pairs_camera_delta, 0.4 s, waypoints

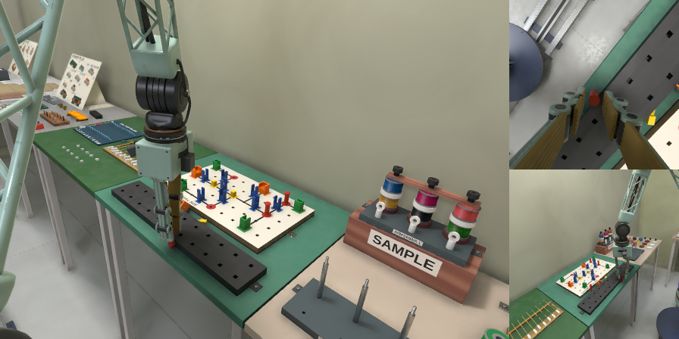R -210 144 789, -7 90 43, 21 -41 89, 31. Base. Camera 530, 7 -90 -43

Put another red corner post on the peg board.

position x=+0 y=+0 z=+0 rotation rx=+0.0 ry=-0.1 rz=-0.1 grip=-22 | base forward=+0 left=+0 turn_left=+0.0
